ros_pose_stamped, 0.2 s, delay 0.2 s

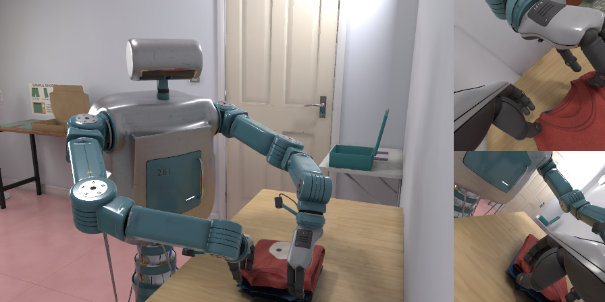R 498 -49 75, -13 24 -96, -44 85 28, 27, tips 15 26 125, 22 68 125, 4 68 125. L 622 12 74, -10 18 -98, -46 86 21, 27, tips 14 -26 125, 21 -68 125, 4 -68 126. Base. Camera 1113 -629 580, -73 64 -24, 66 75 0
right_pose: {position: {x: 0.4983, y: -0.0487, z: 0.0747}, orientation: {x: 0.234, y: -0.962, z: -0.135, w: 0.033}}
right_gripper: {position: 0.0267}
right_thumb: {thumb_x: 0.0148, thumb_y: 0.0260, thumb_z: 0.1246}
right_index: {index_x: 0.0215, index_y: 0.0677, index_z: 0.1252}
right_middle: {middle_x: 0.0041, middle_y: 0.0678, middle_z: 0.1252}
left_pose: {position: {x: 0.6219, y: 0.0122, z: 0.0736}, orientation: {x: 0.240, y: -0.965, z: -0.102, w: 0.028}}
left_gripper: {position: 0.0272}
left_thumb: {thumb_x: 0.0145, thumb_y: -0.0260, thumb_z: 0.1247}
left_index: {index_x: 0.0209, index_y: -0.0681, index_z: 0.1254}
left_middle: {middle_x: 0.0039, middle_y: -0.0683, middle_z: 0.1256}
base: {forward: 0.0000, left: 0.0000, turn_left: 0.000}

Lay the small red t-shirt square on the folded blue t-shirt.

right_pose: {position: {x: 0.5044, y: -0.0614, z: 0.0761}, orientation: {x: 0.234, y: -0.965, z: -0.117, w: 0.028}}
right_gripper: {position: 0.0268}
right_thumb: {thumb_x: 0.0150, thumb_y: 0.0263, thumb_z: 0.1246}
left_pose: {position: {x: 0.6290, y: -0.0016, z: 0.0757}, orientation: {x: 0.240, y: -0.966, z: -0.092, w: 0.024}}
left_gripper: {position: 0.0275}
left_thumb: {thumb_x: 0.0147, thumb_y: -0.0265, thumb_z: 0.1247}
left_index: {index_x: 0.0209, index_y: -0.0682, index_z: 0.1254}
left_middle: {middle_x: 0.0039, middle_y: -0.0675, middle_z: 0.1255}
